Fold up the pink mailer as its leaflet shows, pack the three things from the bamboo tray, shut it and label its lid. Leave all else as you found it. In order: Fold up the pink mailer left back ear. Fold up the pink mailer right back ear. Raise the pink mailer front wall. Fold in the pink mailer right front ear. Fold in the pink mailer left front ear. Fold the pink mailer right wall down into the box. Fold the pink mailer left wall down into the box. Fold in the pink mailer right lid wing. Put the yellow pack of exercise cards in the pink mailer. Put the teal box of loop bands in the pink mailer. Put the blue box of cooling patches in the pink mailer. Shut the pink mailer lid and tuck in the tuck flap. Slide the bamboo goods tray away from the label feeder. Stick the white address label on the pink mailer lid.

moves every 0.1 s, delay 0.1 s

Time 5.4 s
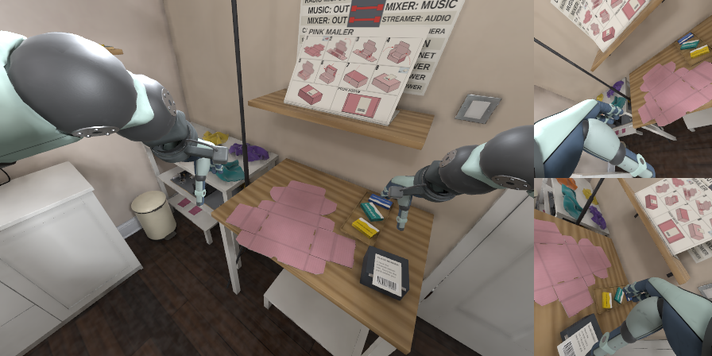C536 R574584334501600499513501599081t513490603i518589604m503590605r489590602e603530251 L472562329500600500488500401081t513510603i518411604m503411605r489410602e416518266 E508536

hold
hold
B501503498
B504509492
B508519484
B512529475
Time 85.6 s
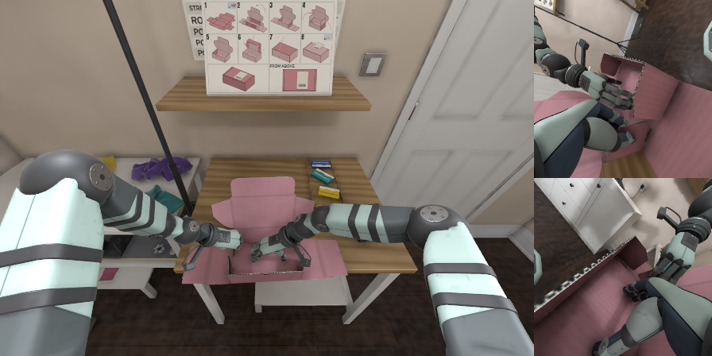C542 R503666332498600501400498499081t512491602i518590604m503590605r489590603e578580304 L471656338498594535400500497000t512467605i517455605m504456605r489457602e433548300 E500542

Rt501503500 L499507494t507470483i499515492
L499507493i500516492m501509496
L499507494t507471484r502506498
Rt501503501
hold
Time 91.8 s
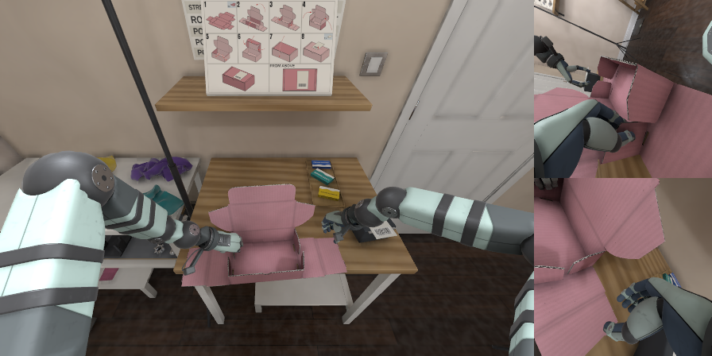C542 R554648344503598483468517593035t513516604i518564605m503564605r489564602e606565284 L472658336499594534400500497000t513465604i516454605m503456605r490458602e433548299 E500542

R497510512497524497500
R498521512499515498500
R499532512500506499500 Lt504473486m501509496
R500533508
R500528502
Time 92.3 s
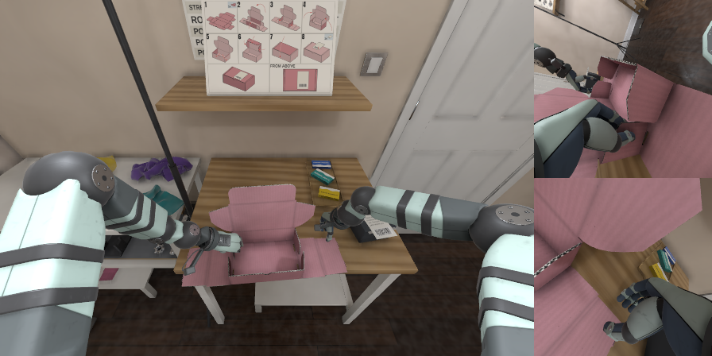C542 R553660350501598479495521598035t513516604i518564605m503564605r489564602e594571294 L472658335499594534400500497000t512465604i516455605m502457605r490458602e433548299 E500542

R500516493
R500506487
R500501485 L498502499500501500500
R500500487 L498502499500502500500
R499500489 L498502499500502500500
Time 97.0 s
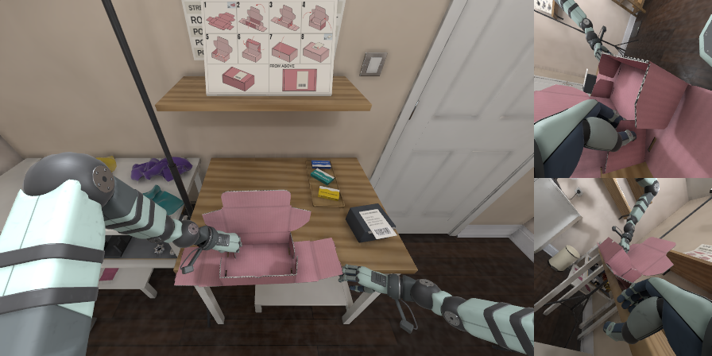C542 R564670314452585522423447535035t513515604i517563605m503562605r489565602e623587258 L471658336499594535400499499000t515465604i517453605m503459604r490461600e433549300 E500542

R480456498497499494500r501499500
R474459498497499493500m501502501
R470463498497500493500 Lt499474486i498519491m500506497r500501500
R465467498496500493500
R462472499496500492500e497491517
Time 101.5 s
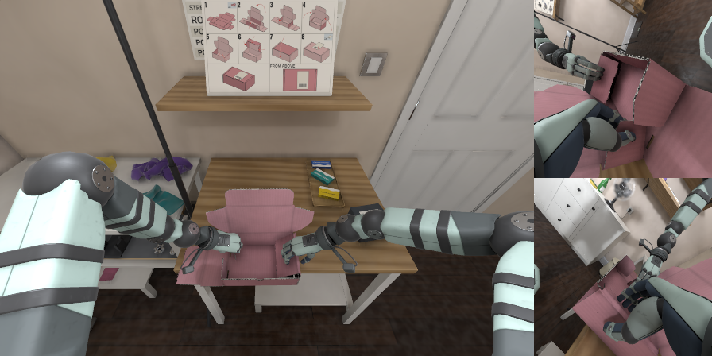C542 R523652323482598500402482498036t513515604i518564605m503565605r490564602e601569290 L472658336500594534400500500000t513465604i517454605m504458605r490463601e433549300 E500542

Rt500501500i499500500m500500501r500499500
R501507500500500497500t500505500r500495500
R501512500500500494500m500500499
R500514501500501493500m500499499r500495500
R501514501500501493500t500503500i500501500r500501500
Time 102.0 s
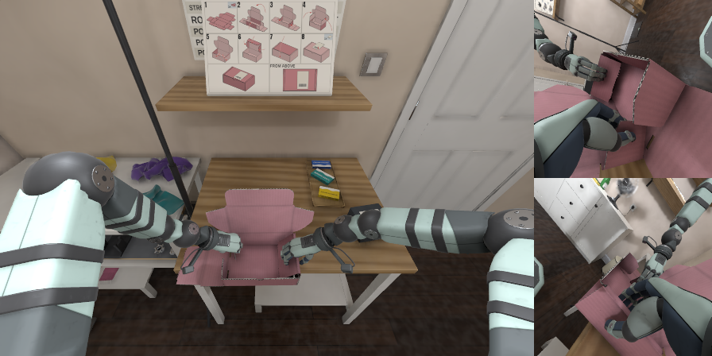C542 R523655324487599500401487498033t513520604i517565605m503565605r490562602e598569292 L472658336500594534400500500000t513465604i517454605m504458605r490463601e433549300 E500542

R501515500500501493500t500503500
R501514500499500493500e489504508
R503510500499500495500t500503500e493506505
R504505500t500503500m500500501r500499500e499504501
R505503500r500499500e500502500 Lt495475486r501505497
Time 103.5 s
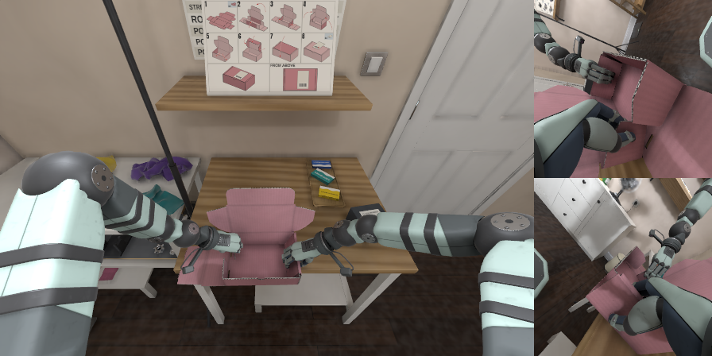C542 R525661324485599500401485499026t513529604i517568605m503568605r489567602e599573292 L472658335500594534400500500000t513465604i517454605m504458605r491462601e433548299 E500542

R504499499500500508500t500502500m500499500r500499500
R504499500500500508500t500502500r500499500
R503499500500500507500t500502500r500499500 Lt495475487i499519490r501506496
R503499500500500508500t500499500
R503499499500500507500t501510496i500493500m500496499r500498499
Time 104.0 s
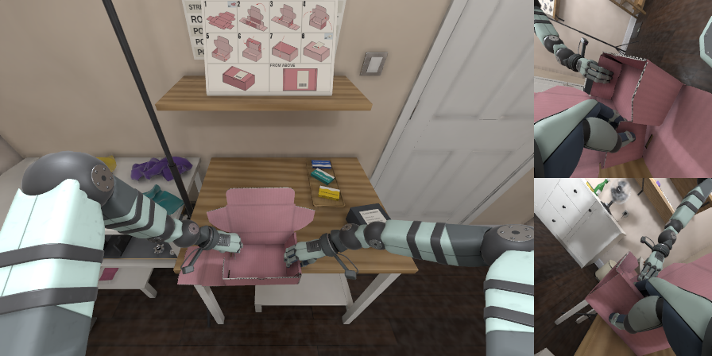C542 R525661324471596500404471499026t512530605i517568605m503568606r489568603e603577289 L472658335500594534400500500000t513465604i517454605m504458605r491462601e433548299 E500542

R503499499500500505500t503521490i500486498m500492498r500496499
Rt504527486i500482497m501490497r501495499 Li499518491r500505496
Rt503522488r501495499
R499499500t503521490i500485497m500493499r500496500
Li499519490
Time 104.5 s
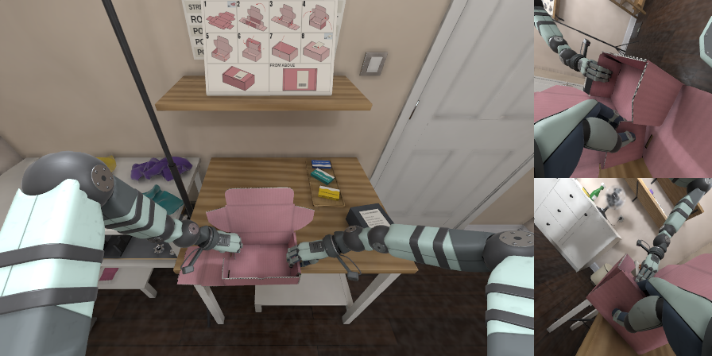C542 R526661324468595499405468499012t513537602i518561605m504562604r490563601e603579288 L472658335500594534400500500000t512465604i517454605m504458605r490462600e433548299 E500542

Rt503522489m500494499r500497500
R500499499500500502500t503522488r500497500
R500499499500500503500 Li498518491r501504497
R500499499500500503500
R500498500500500503500r500496499 Lt496475487i498517492
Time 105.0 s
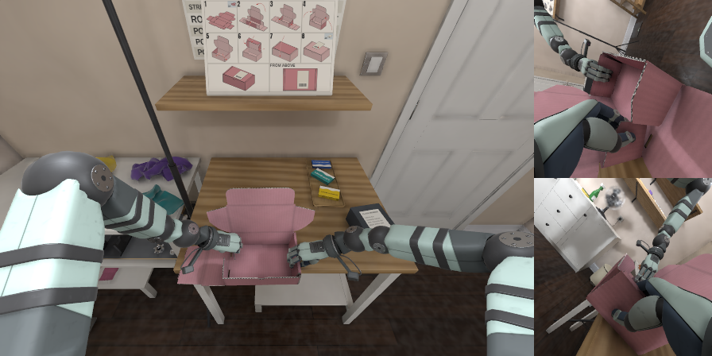C542 R526661324466594499406466499012t513537603i518560605m503561605r489562602e604579288 L472658335500594534400500500000t512466604i518454605m504458605r491461600e433548299 E500542

hold
hold
Li499518491r500504497
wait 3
R500497498
hold
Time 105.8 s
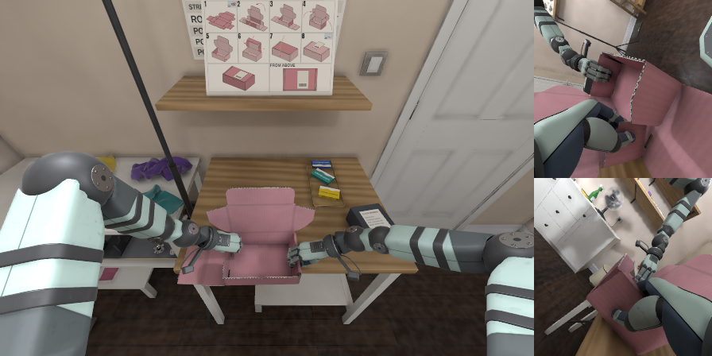C542 R526661324466594499406466499012t513536603i518560605m503561605r489562602e604579288 L472658335500594534400500500000t512465604i517454605m504458605r490461600e433548299 E500542

hold
hold
R500498499501500504500
R500498499501500505500
R500499499500500506500
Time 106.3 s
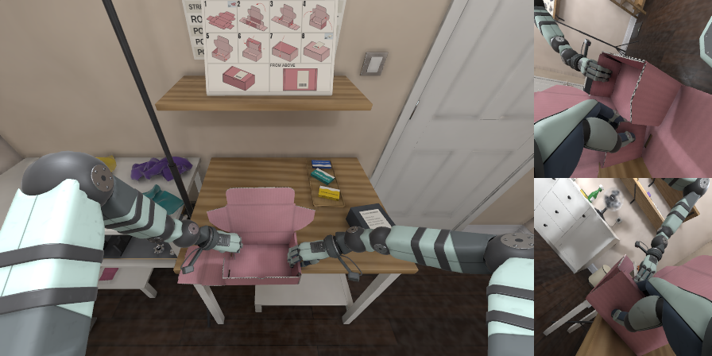C542 R526660323464593500407464499012t513536603i518560605m503561605r489561602e604580287 L472658335500594534400500500000t512465604i517454605m504457605r490461600e433548299 E500542

R500498499500500506500
hold
R500498499
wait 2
R500498499500500504500
R501498499500500505500 Lt497475488i499519491m499507496
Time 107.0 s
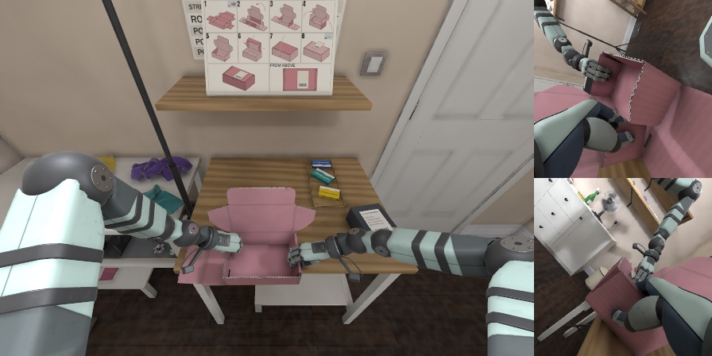C542 R526660323461592499408461499012t513535603i518560605m504560605r489561602e605581286 L472658335500594534400500500000t512465604i517454605m504457605r490461600e433548299 E500542

R501498499501499506500
R500498499501499506500 Li499518491m500506497
Rm500497499 Lt498474487m501503498
hold
R500499499500500503500
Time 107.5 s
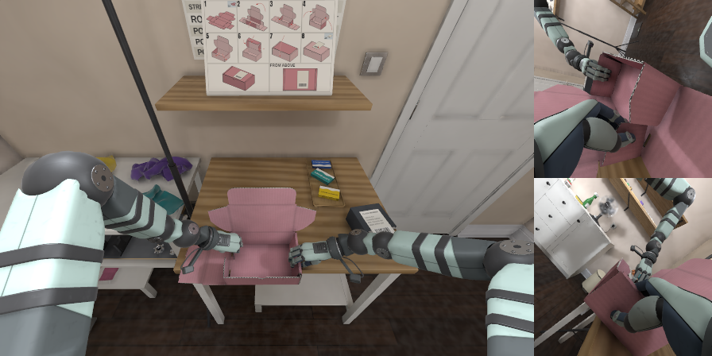C542 R526660323457590499410457499013t513534603i518559604m503560604r489561602e605583286 L472658335500594534400500500000t512466605i518455605m503457605r490460600e433548299 E500542

hold
R499498499500500502500 Lt498480491i499513494m501503499r501504498
R499499499500500497500 L499501499t499493498i500504499m500501500r500501499
R498499499500500492500 Lt500501500i500499500m500499500r500499500
R498500500500500489500
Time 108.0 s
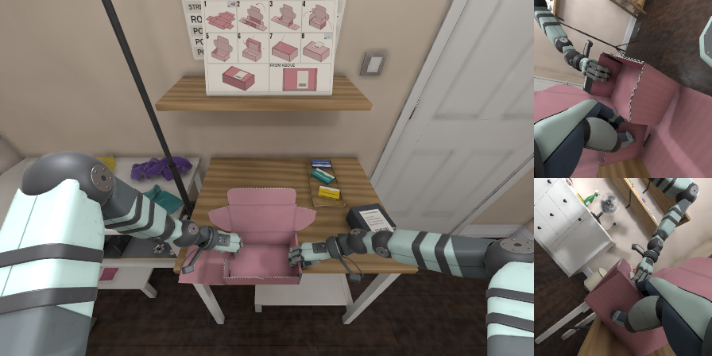C542 R526661323463593499407463499011t513535603i518558604m503560604r489560602e604580287 L471658335500594534400500500000t512467605i518454606m503456606r489459600e433548299 E500542

R498500500500500488500t503525487i499488497m500496499r501497499 Lt500501500r500499500
R499501499500500487500 Li500499500m500499500r500499500
R499502499500500486500t502522489 Lt500502500i500497500m500497500r500497500
R499502499500500486500e489489509 L500499499t501506499i500493500m500492500r500492501
R499503499500501487500t502520490i500487496m500495499 L500497499t501510499i500490500m500489500r500490501
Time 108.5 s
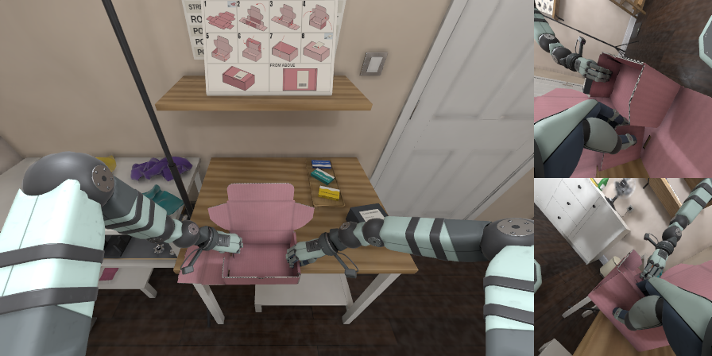C542 R526661324483599500401483499007t513539602i517559604m503559604r490560601e601574290 L471658335500594534400500500004t511470605i518452605m503454605r489457600e433549299 E500542

R500503499500501491500 L499490498t501510499i500489500m500489500r500489501
L498481495t500510500i500489500m500488500r500487501
L498476493t500510500i500489500m500488500r500485501
L499475493t500511500i500488500m501488500
L499476493t500512500i500488500m501488500r500488501
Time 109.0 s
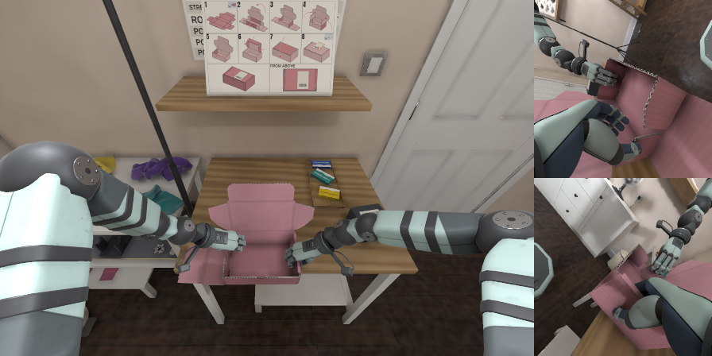C542 R526661324493600501400493499007t513539603i518558604m503559604r490560601e598571292 L471649333500594534400500500039t512486604i518433605m503435605r489436602e433541296 E500542

L498478494499500499500t500512500i500489500m500489500r500487500
L497484495494496493500t500512500i500489500m500489500r500486500
L497491497489491486500t500512500i500489500m500489500r500487500
L497496498486488482500t501512499i500490499m500489500r500491500
L497497499485488482500t501510499i500493499m500490500r500492500
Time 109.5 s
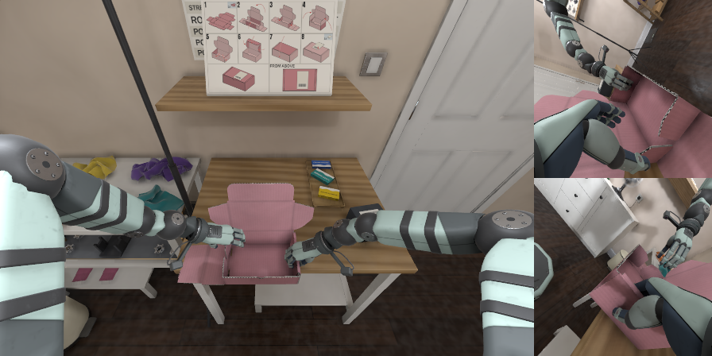C542 R526661324492600501400493499007t513539603i518558604m503559604r490560601e598571293 L470642331510596525401512491073t512503604i518416606m503419605r489418603e427538292 E500542

L497496498485488483500i500496499m500493500r500493500
L498496498486488482500
L498496498486488482500
L497497498486488482500
L496497499486488482500
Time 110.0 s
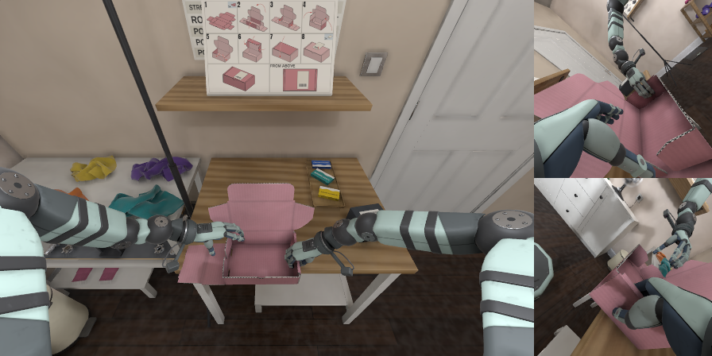C542 R526661324493600500400493499007t513539603i518558604m503559604r490560601e598571292 L470640329541591503416539461081t513511603i518411604m503410605r489410603e410550290 E500542

L496497498485488482500
L497497498485488482500
L497497498486488483500
L497498498486488483500
L497498498486488482500
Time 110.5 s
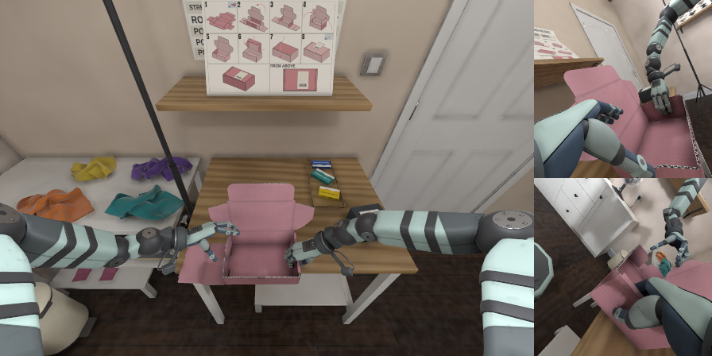C542 R526661324493600500400493499007t513539603i518558604m503559604r490560601e598571292 L469639329565575494439547436081t513511603i518411604m503410605r489410603e401560287 E500542

L497499498486488482500
L497499498486488482500
L497499498486488483500
L497500498486488483500
L498500498486488482500
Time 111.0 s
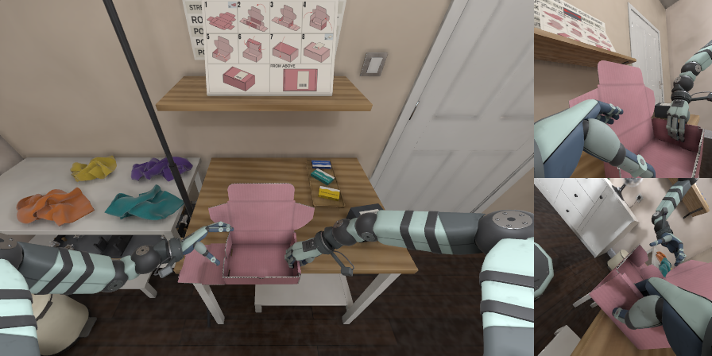C542 R527661324493600500400493499007t513539603i518558604m503559604r490560601e598571292 L468638328587549495471542414081t513511603i518411604m503410605r489410603e393573283 E500542

L498501498486488482500
L499502498486489483500
L501504498488490485500
L509510499493494491500
L514515500497497496500
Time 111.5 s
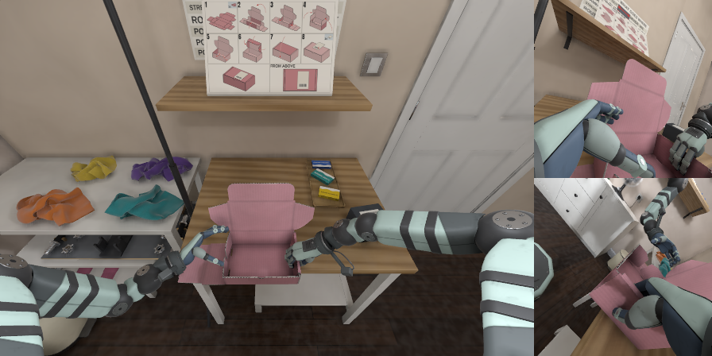C542 R527661324493600501400493499007t513539603i518558604m503559604r490560601e598571293 L468638328598521505499525403081t513511603i518411604m503410605r489410603e391584280 E500542

L511511500
L505504500500500500500
hold
L500500499
L500501499
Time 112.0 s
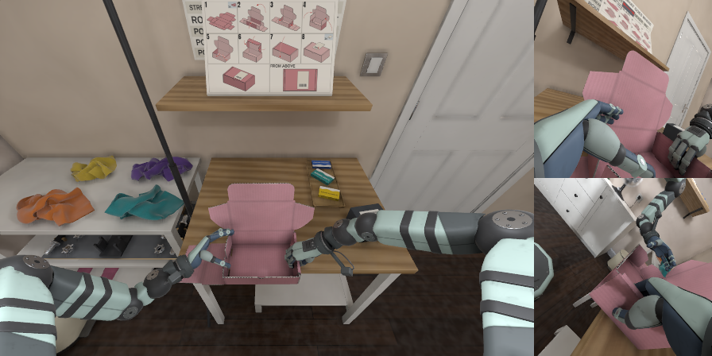C542 R526661324493600500400493499007t513539603i518558604m503559604r490560601e598571293 L472642328598520506501524403081t513511603i518411604m503410605r489410603e394590282 E500542

L500504500
L500507500
Rt503520489i500486496r499497499 L500509500
L500509500
L500507500
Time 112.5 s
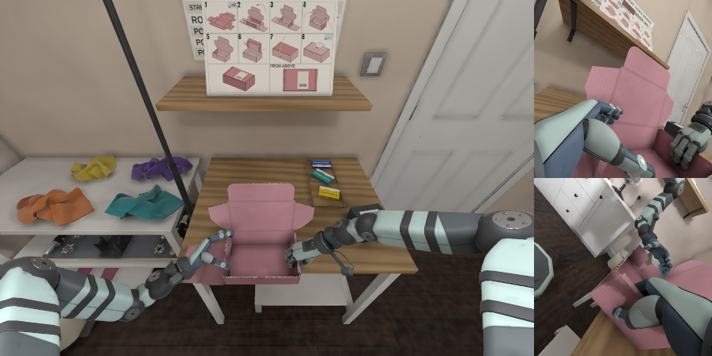C542 R526661324493600500400493499007t513539603i518558604m503559604r490559601e598571293 L472645328598520505500524403081t513511603i518411604m503410605r489410603e395592283 E500542

L500507499
L501507499
L501508499
Lt498500500
L500505499
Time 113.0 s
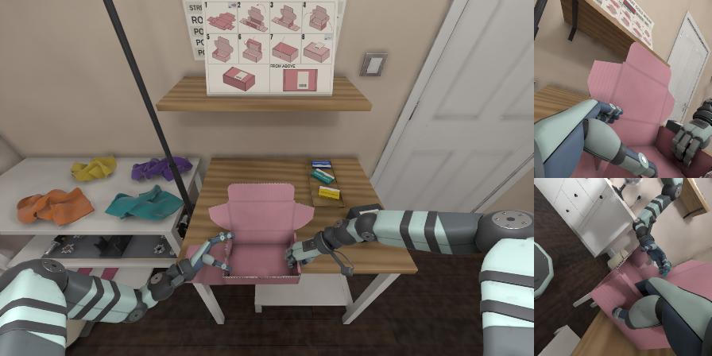C542 R526661324493600501400493499007t513539603i518558604m503559604r489559601e598571293 L472648328598519506501525403081t517510604i518411604m503410605r491409602e397596283 E500542

Lt494501500r498501500
Lt493501499r497501500
Rt500501500i500501500m500506500r500506500 Lt492501499
Rt500499500i500512501m500509501r500512501 L500504499t491502499
Rt500501500i499513501m501510501r501512501 Lt490502499r496501500
Ri498513500m501511500r501513500 Lt489502499
Rt500501500i499512499m501510500r500509499
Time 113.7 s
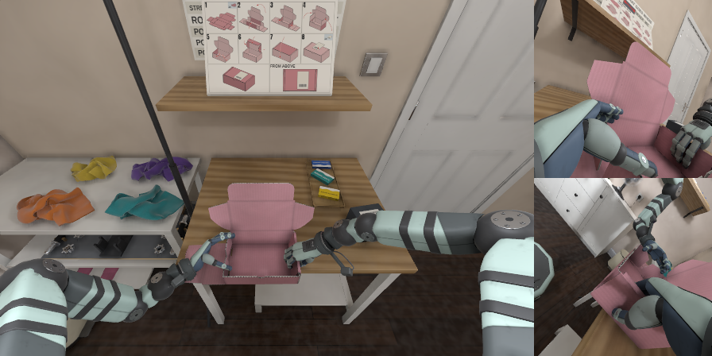C542 R527662324493600500400493500017t513538603i518568605m503568605r489569602e598571293 L472648329598520506501525403081t516509604i518411604m503410605r491410602e397595283 E500542

Ri501508499m500509499r499505499 Lt491503498
Ri501502499m499509498r499501500 Lt491504498r496501500
Rm498506498
Ri501497500m499496500r500498500 Lt492505497r496501501
Ri501495501r500497500 Lt492506497r496500501
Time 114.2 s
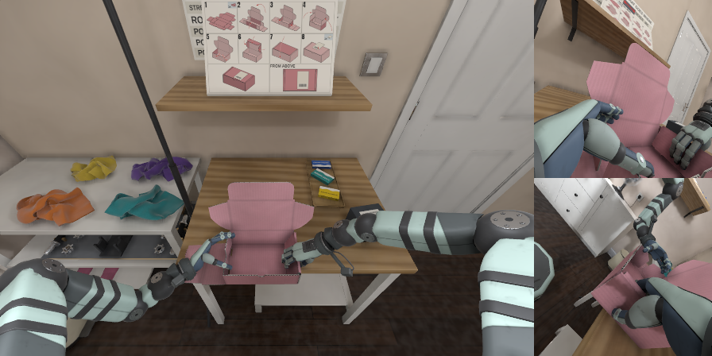C542 R527662324493600500400493500030t513538603i518578604m503582603r489578601e598571293 L472648329598520506501525403081t513508604i518411604m503410605r490410602e397595283 E500542

Ri501494501r500496500
Ri501493501 Lt492506497
Rr500499500 Lt492506497
Ri500497500r500501500
hold
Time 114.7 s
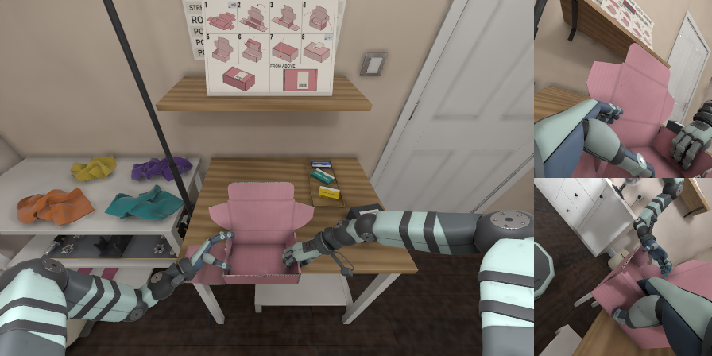C542 R527662324493600500400493500024t513538603i519574605m503576604r489574601e598571293 L472648329598520506501525403081t513510604i518411604m503410605r489410602e397595283 E500542

R500501499
hold
R501501500
Lt492506497
hold
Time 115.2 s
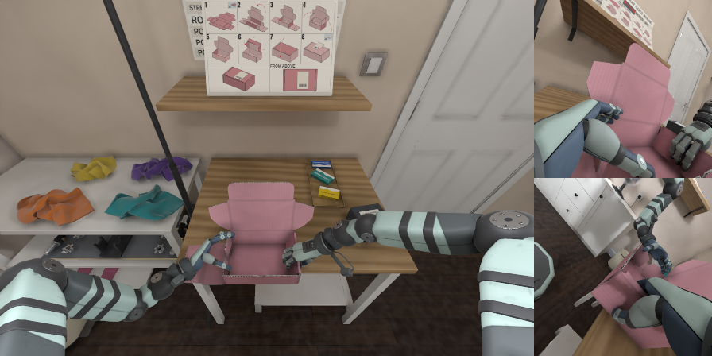C542 R527662324493600500400493500024t513538603i519574605m503576604r489575601e598571293 L472648329598520506501525403081t513510603i518411604m503410605r489410602e397595283 E500542

R500500499i499504499r500501500 Lr497501500
Ri499506499 Lt497498500i500503501m500504500r499504500
Ri498507499 L500507496t499496501i500505501m500505500r500505500
Ri499503500m501500500 L500507496t499496501r500506500
Ri500498500 L500506496t498497501i500505500m500505500r499507501
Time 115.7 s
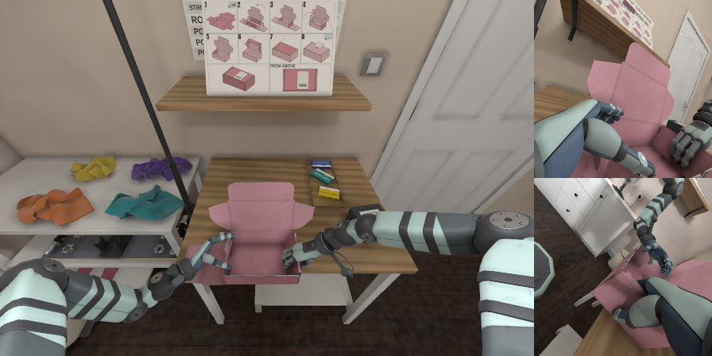C542 R527662324493600500400493500028t513538603i517580604m503577604r489576601e598571293 L472648328598520506501525403080t515507604i518415605m503414605r491411601e397595283 E500542

Rm501499501 L500506495i500501500m500501500
Ri501497501m501498501 L500507495t497487501i500507501m500503500
Rm500497501 Lt497475501i500513502m500506500
Rm499497500 Lt497472499i499516501m500508500r497504501
Ri500499500m499497499 L500505497t498482498
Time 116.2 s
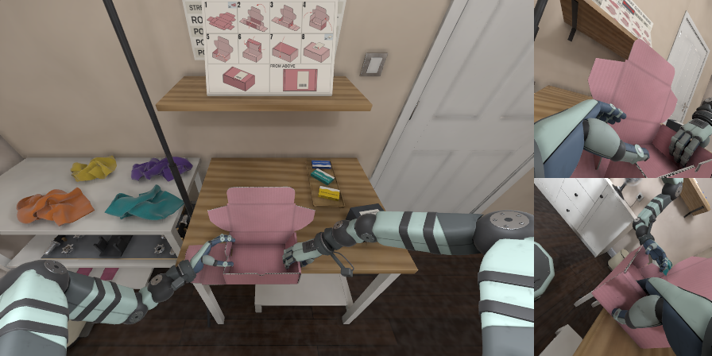C542 R527662324493600500400493500026t513538603i518577605m504576605r489576601e598571293 L472649328598520506501526403046t515484606i517429607m504421605r493415601e397596283 E500542

Rm499497498 Lt498498499i500501500
Lt498510500i500494500m499499500
Lt499507500i500501500m500499500r500500501
Lt498509499i500503500r500499500
Lt498506499r500501500
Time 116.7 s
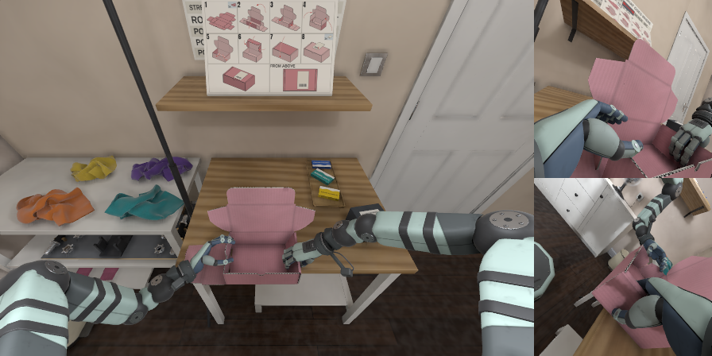C542 R527662324493600500400493500025t513538603i518576604m503575603r489576601e598571293 L472649328598520506501526403041t516481605i517431607m504423605r494413602e397597283 E500542

Lm500501500r499503500
Lt497504500r499504501
Lt496502500
hold
hold
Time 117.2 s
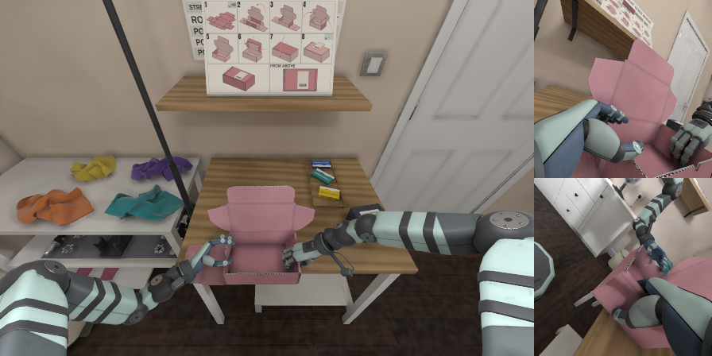C542 R527662324493600500400493500025t513538603i518576604m503575603r489576601e598571293 L472649328598520506501525403041t516483604i517433607m505424605r495414601e397596283 E500542

hold
hold
L500503497495500501500
L500501496492500501500
L500500496491500500500
L500500496491500500500t498503500
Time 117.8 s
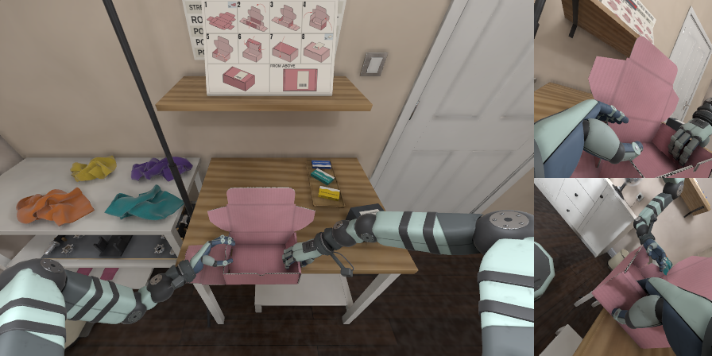C542 R527662324493600500400493500025t513538603i518576604m503575603r489576601e598571293 L472649327598521505500521402042t514483604i517433607m505424605r495414601e396594283 E500542

L500501497493500500500
hold
hold
L500501499496500500500
L500500500494500500500
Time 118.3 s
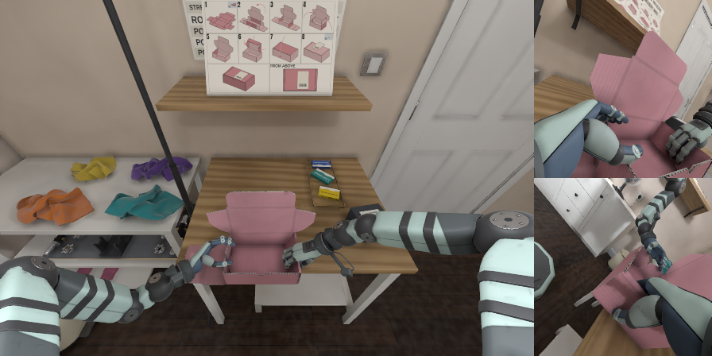C542 R527662324493600500400493500025t513538603i518576604m503575603r489576601e598571293 L472648327598520503501513401044t512486604i517433607m505424605r495414601e395592283 E500542

L500500500492500500500
L500500500492500500500
hold
hold
hold
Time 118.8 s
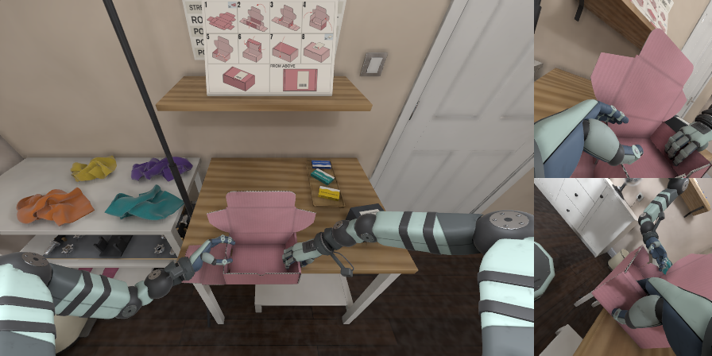C542 R527662324493600500400493500025t513538603i518576604m503575603r489576601e598571293 L472647327598520502501505400044t512486604i517433607m505425605r495415602e394588283 E500542

Rt500495501i500494501m501500502r500494501
R499499500500500499500i500492501r500493501 L500502499
R499498500i500497501 L500502500
R499497500500500499500t501509496i499494500m500496500r500496500
R499497499500500499500t502521490i499488499m500493499r501497500 L500502499
R499498499500500499500t504527485i499483498m500490499r501495500
